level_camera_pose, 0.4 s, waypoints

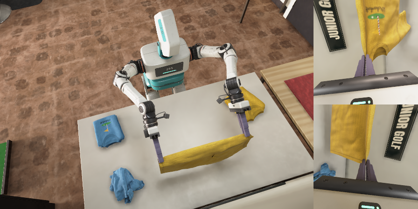R -48 968 237, 23 49 -84, 13 -87 -47, 4. L 379 968 356, 23 49 -84, -13 87 47, 4. Base. Camera 1344, -6 87 49, 100 7 0
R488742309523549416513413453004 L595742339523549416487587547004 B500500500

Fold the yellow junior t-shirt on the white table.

R484750322522555419515416447003 L591750352522555420484583553006
